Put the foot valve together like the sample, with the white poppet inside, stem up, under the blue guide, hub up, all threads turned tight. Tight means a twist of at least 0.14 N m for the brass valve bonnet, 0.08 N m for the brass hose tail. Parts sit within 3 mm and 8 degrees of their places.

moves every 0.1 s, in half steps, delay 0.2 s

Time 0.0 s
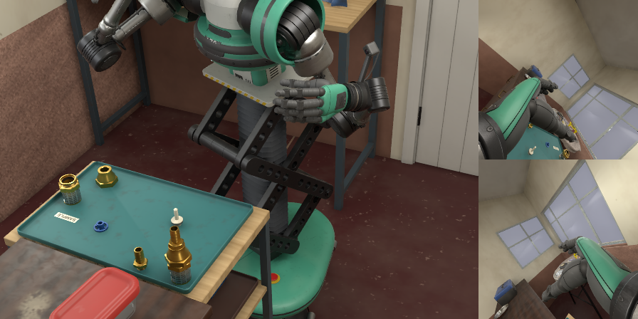C535 R396641625473517405408466521096t515488623i521606624m504606625r487607622l472604602e390711692 L511675559402490517513527595096t515512623i521394624m504394625r487393622l472396602e557742639

hold
B501503505
B503511518
B506521536
B508531553
B510538564
B510541569
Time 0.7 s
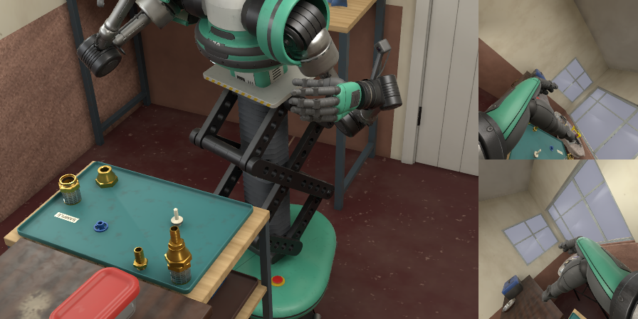C535 R405641610481517403407466512096t515488623i521606624m504606625r487607622l472604602e394711676 L525675555401490508505527596096t515512623i521394624m504394625r487393622l472396602e564742638

B510540569
B509536563
B508530551
B505520535
B503510517
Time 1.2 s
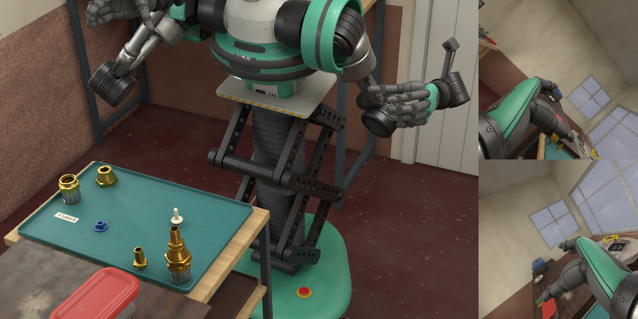C535 R438641571505517402407466490096t515488623i521606624m504606625r487607622l472604602e409711636 L568675547402490484482527595096t515512623i521394624m504394625r487393622l472396602e584742638

hold
hold
hold
hold
hold
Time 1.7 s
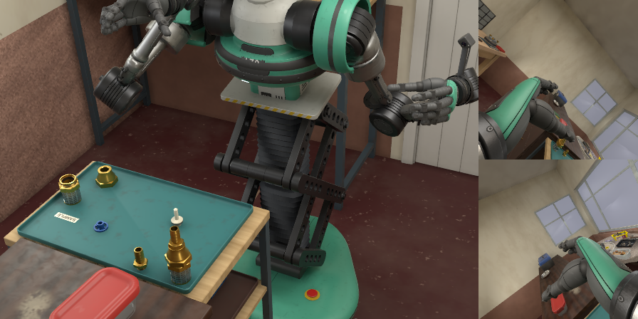C535 R439641570506517402407466488096t515488623i521606624m504606625r487607622l472604602e412711632 L570675548402490483480527594096t515512623i521394624m504394625r487393622l472396602e586742638

R502504499e512514493 L502504499
R497516500e544550479 L497516500e489522488
R495536496e571584464 L496534498502500499500e480542480
R495552494502500499500e584600462 L499550496e477556480
R496562491502502499500e579600468 L499558496e477558482
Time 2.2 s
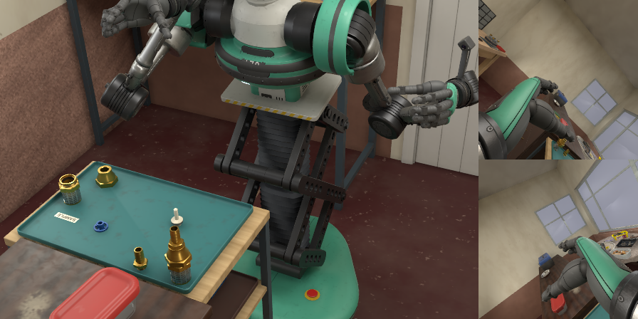C535 R440645570507517402407466488096t515488623i521606624m504606625r487607622l472604602e419720628 L570679547402490482480527594096t515512623i521394624m504394625r487393622l472396602e584746636

R493564488503502498500e550582480 L499552498e481556484
R491566484503502498500e517568490 L500542503e486552485
R488568481505500496500e500562493 L500536503e491550484
R489570478505500496500e497562492 L500536503e492550483
R491558482505500496500e497550480 L502528503e497550480
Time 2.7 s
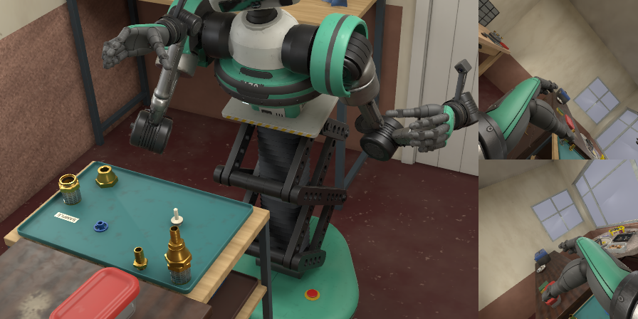C535 R438662566506520402406469487096t515488623i521606624m504606625r487607622l472604602e430741623 L570692547402491482480527594096t515512623i521394624m504394625r487393622l472396602e580760632

R496530491e497526480 L502512503498500501500e500534480
L502498503
hold
hold
hold
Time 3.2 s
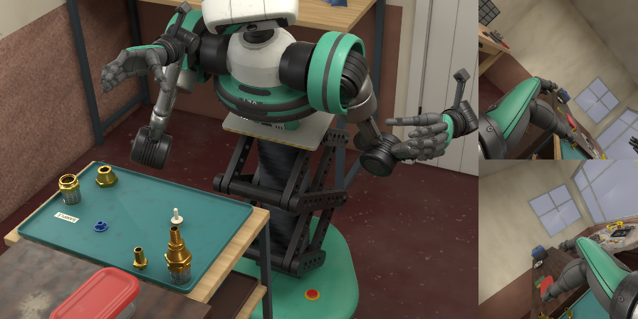C535 R436670563507522403405470487096t515488623i521606624m504606625r487607622l472604602e429748620 L571695547402490482480527594096t515512623i521394624m504394625r487393622l472396602e579767629

hold
Lr500501500
Li501500500m501500500r500518501l500505503
Li502500500r501547490l503533506
Li502500500m502500500r502561461l507560489
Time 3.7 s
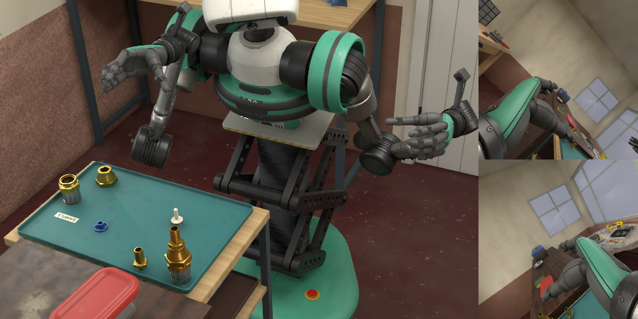C535 R436670563507522403405470487096t515488623i521606624m504606625r487607622l472604602e429748620 L571695547402490482480527594096t515512623i521394624m504394625r487399622l472397603e579767629

Lr502542450l507555459
Lr501516460l502527455
Lr501502482l500503473
Ll500500493
Lr500500498l501500498
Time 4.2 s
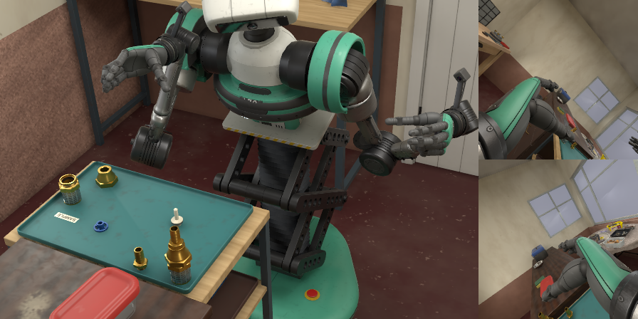C535 R436670563507522403405470487096t515488623i521606624m504606625r487607622l472604602e429748620 L571695547402490482480527594096t515512623i523394624m506394625r490460569l478461564e579767629

Ri499500500m500495500r500499500 Ll501500498
Ri497500500m500471496r500482501l500495503 Lr500500499l500499497
Ri496500500m501447477r501452490l503467506 Ll500500498
Ri495500500m502449460r502439461l507440489
Rm502471457r502459450l507445459
Rm501491473r501485463l502473455
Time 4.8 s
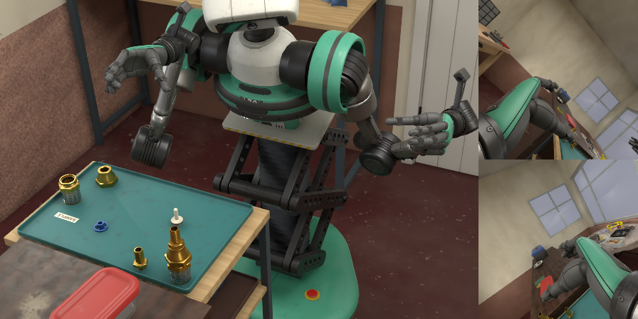C535 R436670563507522403405470487080t515488623i518605624m505561611r488568617l474580609e429748620 L571695547402490482480527594096t515512623i523394624m506394625r490460566l478461560e579767629

Rm500499490r501498482l501496474
Rm500499497l500501491
Rr500500496l500500496
Rr500500498l500501497
hold
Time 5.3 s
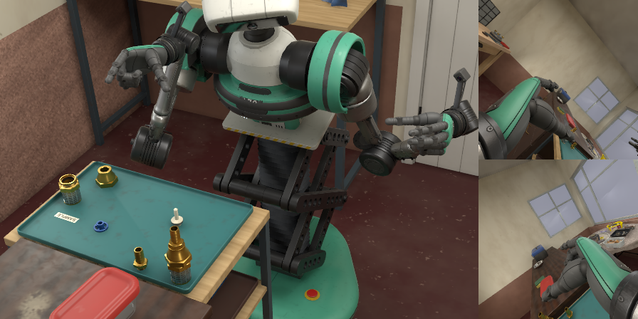C535 R436670563507522403405470487072t515488623i515605624m506544575r490540568l478539562e429748621 L571695547402490482480527594096t515512623i523394624m506394625r490460566l478461560e579767629

hold
Rl501500500
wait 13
L496502495501502502500
L488506484505502504500e496504491
L478512474511504504500e490506483
L467516462516504508500e488508477
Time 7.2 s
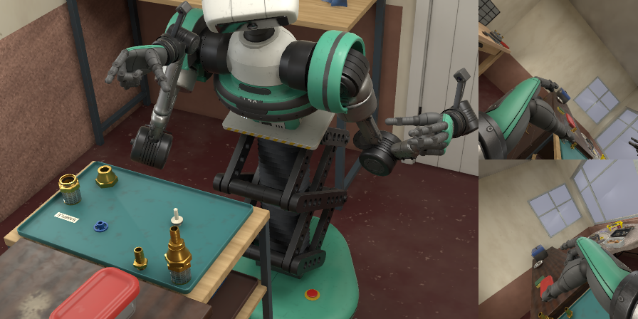C535 R436670563507522403405470487072t515488623i515605624m506543575r490540566l479539560e429748621 L570695547402489483481526595096t515512623i523394624m506394625r490460566l478461560e579767629

L454520452520506510500e484508472
L442522443523508510500e481510464
L430520440524508509500e477510460
L416518438527508510500e473510455
L402514436528508511500e470510450
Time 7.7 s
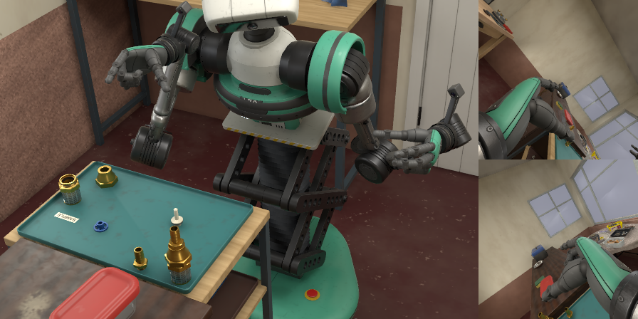C535 R436670563507522403405470487072t515488623i515605624m506543575r490540566l479539560e429748621 L559700535402484487485510598096t515512623i523394624m506394625r490460566l478461560e574769620

L394506432528506514500e463508445
L394500419530502523500e451506439
L392492406530498530500e437502430
L382480404528498534500e427496427
L367466413525500534500e423488425
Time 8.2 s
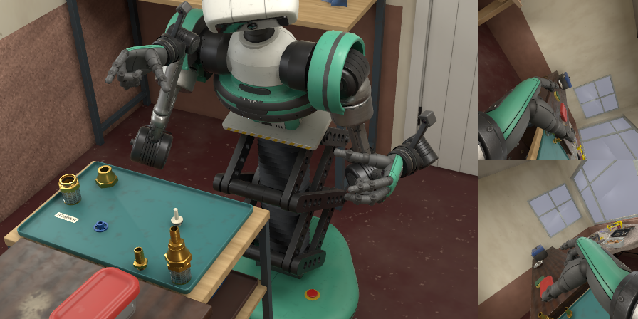C535 R436670563507522403405470487072t515488623i515605624m506543575r490540566l479539560e429748620 L531701515406470486492481598096t515512623i523394624m506394625r490460566l478461560e563771606

L350450430520502530500e422480426
L340434450515502526500e421474429
L334418475508504521500e424466432
L334408500502506519500e426460438
L340402523496506515500e431456445
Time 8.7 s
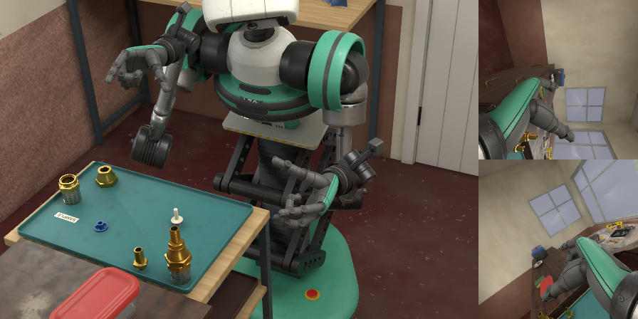C535 R436670563507522403405470487072t515488623i515605624m506543575r490540566l479539560e429748621 L498689499415451482501466594096t515512623i523394624m506394625r490460566l478461560e544766587

L349398542491506514500e438454451
L361400558487506512500e443454458
L375406570483508510500e450456463
L391418577480508507500e457458470
L408428577482506506500e464462475
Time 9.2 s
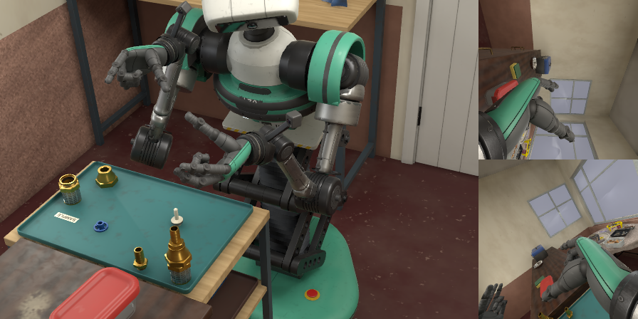C535 R436670563507522403405470487072t515488623i515605624m506543575r490540566l479539560e429748621 L460664508421439491511473596096t515512623i523394624m506394625r490460566l478461560e528755575

L426442571484506505500e471466482
L443454561485506504500e478474484
L459468546490506503500e486480488
L476482528494504502500e492488493
L490492513e498494497
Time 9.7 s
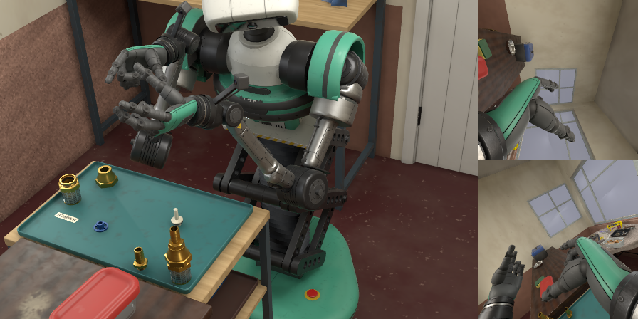C535 R436670563507522403405470487072t515488623i515605624m506543575r490540566l479539560e429748621 L440648526424435505517488598096t515512623i523394624m506394625r490460566l478461560e521747571

L498498504497500500500
hold
hold
hold
hold
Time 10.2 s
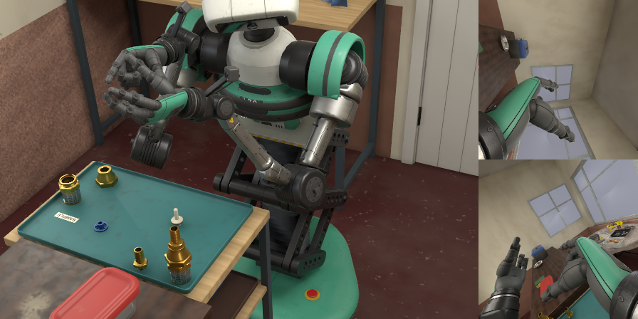C535 R436670563507522403405470487072t515488623i515605624m506543575r490540566l479539560e429748621 L438647529424435508518490598096t515512623i523394624m506394625r490460566l478461560e521746570

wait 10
Le510496490
L501498502e530486470
Le546476455
Le551470451
L502498499e552466453
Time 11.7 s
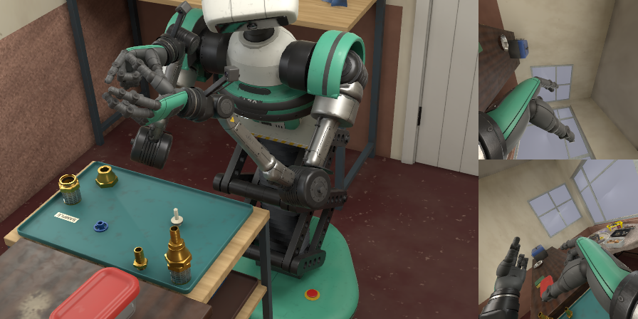C535 R436670563507522403405470487072t515488623i515605624m506543575r490540566l479539560e429748621 L438647529424435508518490598096t515512623i523394624m506394625r490460566l478461560e526744565

Le552460456
Le544464465
hold
L501500502500500500500
hold
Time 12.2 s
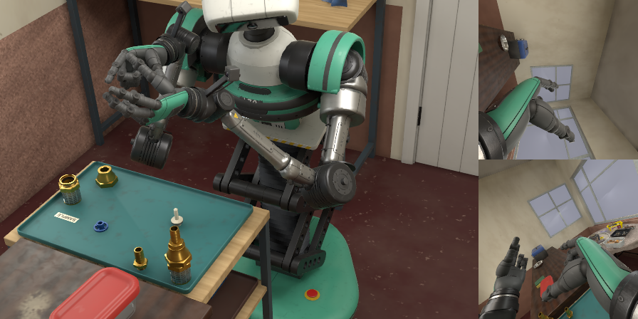C535 R436670563507522403405470487072t515488623i515605624m506543575r490540566l479539560e429748621 L438647529424435508518490598096t515512623i523394624m506394625r490460566l478461560e536736556

hold
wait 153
R504514482513492510500t500504501i500490502e469490508 L500498500t500496501i500507501m500504500
R505532461527484522500t500510502i500484502e432478519 Lt500490501i500513501m500510500
R497556442542478533500t500511501i500485501e408466531 Lt500489501i500514500m500512500
R486574438557470539500t500513500i500489500e412464533 L498502501t500487500i501511500m500512500e494506505
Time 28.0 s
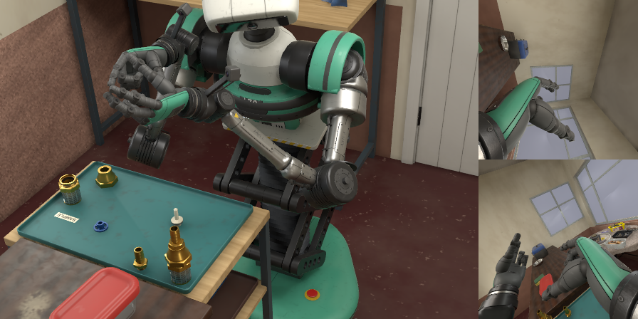C535 R437675558511535407410463476058t515495625i515592626m506543575r490540566l479539560e423746622 L438646529424435508518490598087t515505624i523405625m506401625r490460566l478461560e536736556

R462588443571460541500t500510500i500489500e424464532 L495510506499498496500t500488500i501505500m500512500e490514510
R439590459582450539500t500511500i500489500e438460524 L490524517497498490500t500499500i500502500m500501500e488524517
R410560493584444529500t500511500i500496500e442442513 L478544531494496482500t500491500i499508500m500504500r500499499l500500499e486534528
R392516529579440515500t500510500i500495500e428408517 L471562544491496474500t500497500i500502500r500499500l501500500e492536529
R391466565562444496500t500500499i500495500e413384538 L464576555489494466500t500494500i500502500
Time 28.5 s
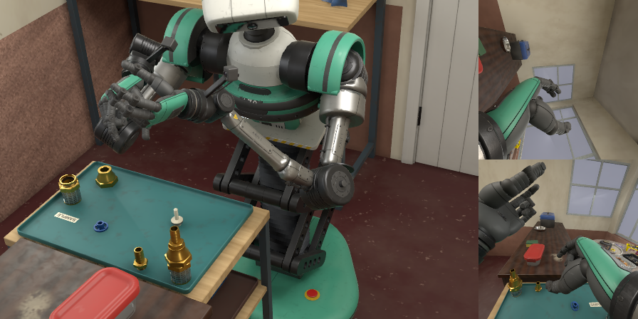C535 R426695550519583448438470428035t515511625i515578626m506543575r490540566l479539560e405735629 L436652532420441507516491598066t515494625i524415625m506411625r490460566l478461559e534740559

R401434585542452483500t500508499i501485498m500500498r500501498l500500498e415382559 L461584562490494463500t500501500i500499500m500502500
R415428594522458476500t500502500i500499500m500501500r500501500l500499500e429404579 L461586562488494461500
R431446595510464473500t500504500i500499500e445438594 L460588563490494460500
R445484587498472471500t500500501i500506500m500500501r500500501l500500501e458480607 L459586561491492462500
R457520575494478475500i500504500e473510613 L457586563493494460500e486496501
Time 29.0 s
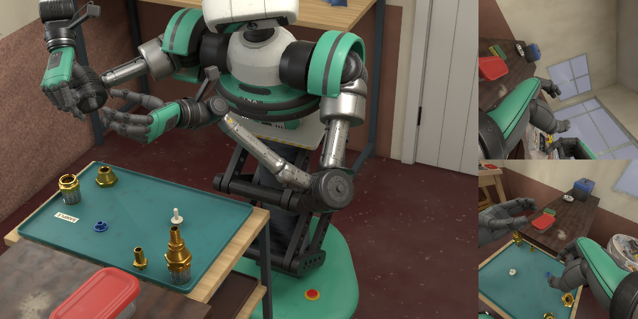C535 R403683572543590490474502404025t515518624i515572625m506544574r490541566l479539559e386711645 L426674547405470507508497600060t515491625i523416625m506415625r490459566l479461560e535745562

R473538553494484482500e485522596 L456588561494494459500e479492498
R487530532494490489500e494516565 L457582563495494461500e470488503
R498520514t500500499 L459586561497494460500e460496513
L459586561497494460500e452496519
L457586563499494458500e445496524
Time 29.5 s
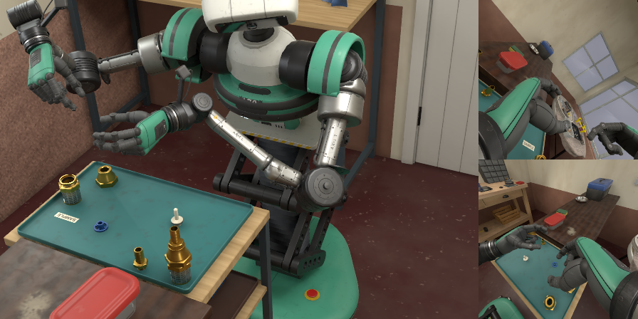C535 R397688585556583492486500401026t515518625i515575625m506543574r490541566l479539560e382714665 L414698562400504502502500600060t515491624i523416625m506415625r490459566l479461560e529744564

L456588561500492460500e440496527
L456586561503492460500e439490529
L457584560504494462500e440472517
R500498500 L466576551503496468500e450456503
L473566538502496473500e462454496
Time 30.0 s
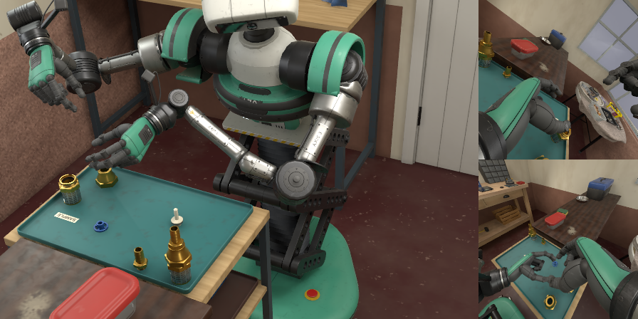C535 R398688584556583492486500401026t515518624i515575625m506543574r490541566l479539560e382714665 L403722578407538496495500600060t515491624i523416625m506415625r490459566l479461560e514741570

L486550521502498483500e477462492
L494536509501498492500e489472488
L498520501e497484490
hold
hold
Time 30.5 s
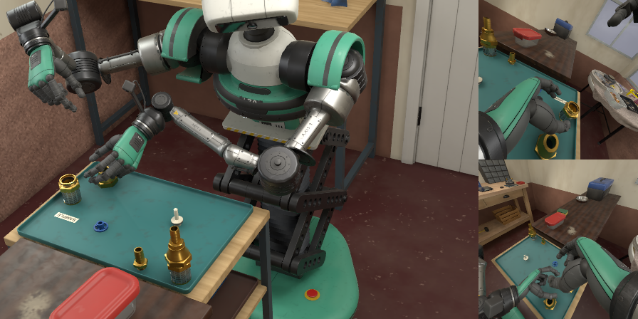C535 R397688584556583492486500401026t515518624i515575625m506543574r490541566l479539560e382714665 L400735583413550494493500600060t515491624i523416625m506415625r490459566l479461560e509733568

hold
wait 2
L490510497t500498500i500503500m500503500e496488498
L479522496t500497500i500502500m500502500e489476496
L465536494t500488499i500506500m500506499r500500498l500499498e482474499
L457544490t500499500i500501500m500501500r500501500l500499500e480488510
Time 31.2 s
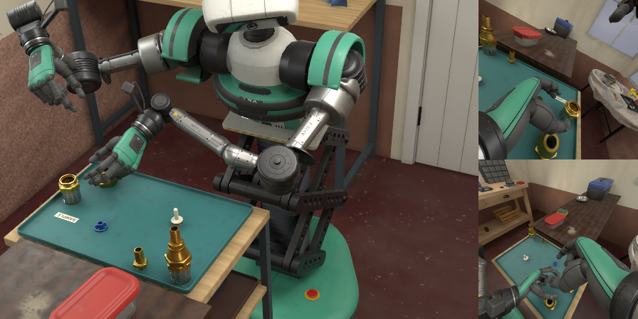C535 R398688584556583492486500401026t515518624i515575625m506543574r490541566l479539560e382714665 L398736582413550494493500600058t515490625i523418625m506417625r490459566l479461560e508730568

L454544489t500493500i500504500m500505500r500500499l500500499
L460536493t500504500i500499500m500499500r500500501l500501501
L469526498t500503500
L477518500t500498500i501500500m500503500l500500501
L487510500t500490500m500510500
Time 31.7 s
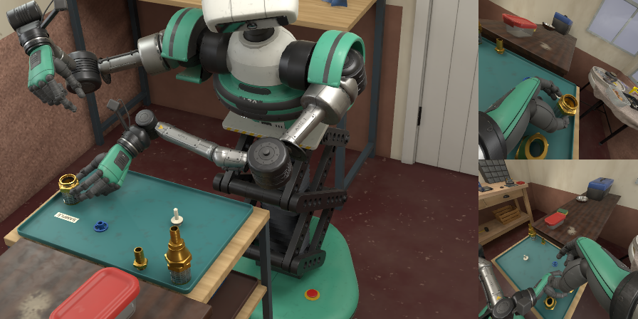C535 R398688584556583492486500401026t515518624i515575625m506543574r490541566l479539560e382714665 L388746580413550494493500600049t515485624i523420625m506420625r490460566l479461559e503730572

L494506499t500493500m500508500
L498500501t500493499i499506499m500502499r500500499l500500499
Lt501484496i499513498m500505498r500500497l501500497
Lt502474492i498516497m500511496
Lt502475492i499513498m500513496r500500497l501499497
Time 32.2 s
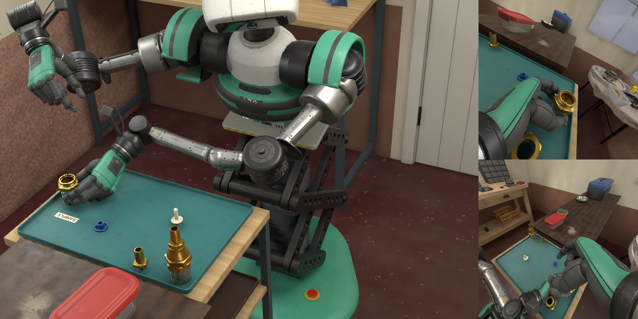C535 R398688584556583492486500401026t515518624i515575625m506543574r490541566l479539560e382714665 L385748580413550494493500600037t515478624i524424625m506427625r490460566l479461559e501730574

Lt502474492i499514498m500515496r500500497
Lr500500497l500500498
Lm499514496r500500497l500500498
Lt502475492i498511497m499512496r500500497l500500498
Lt502477493i499510498m499511497l500499498
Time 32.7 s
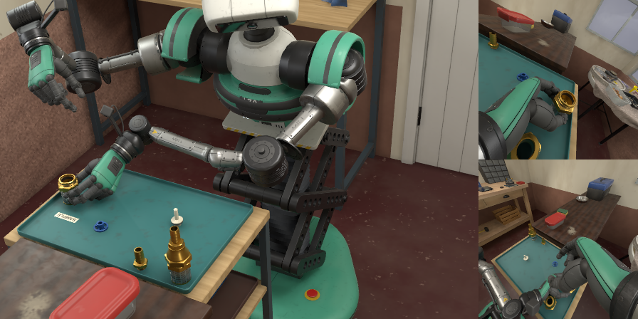C535 R398688584556583492486500401026t515518624i515575625m506543574r490541566l479539560e382714665 L385748580413550494493500600033t516476624i524429625m507428625r490460561l479460555e501730574

Lt501479494i499509498m500510497r500499498l500499498
Lt501480494m500509497l500499498
Lr500499498
Lt501481495i499508498l500499499
L500500503
Lr499499499
hold
Lt501479494i499510498m500510497r499498499
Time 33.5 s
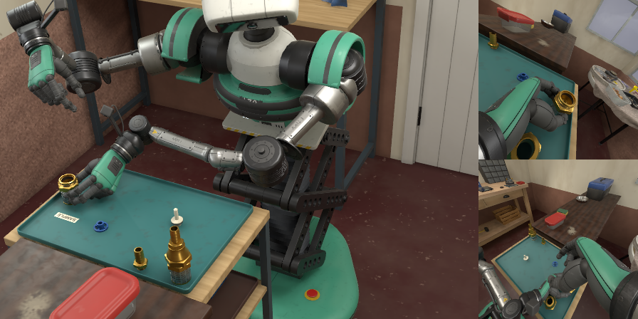C535 R398688584556583492486500401026t515518624i515575625m506543574r490541566l479539560e382714665 L385748581413550494493500600033t516476624i523428625m506428624r490458556l478458551e501730574

hold
L500490500t501478494r500499500
L501476502
L510464500e502484486
L525464496
L548476491
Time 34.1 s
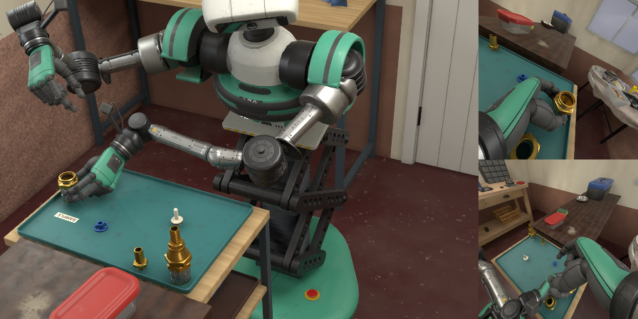C535 R397688584556583492486500401026t515518624i515575625m506543574r490541566l479539560e382714665 L386744581413550494493499600033t514476624i523429625m507428625r490457556l478458551e501729573

L570496490
L585512486e565518456
L589520485e572516456
L589520485t503479494i499508498m499510497e574514462
L586520488e573516467
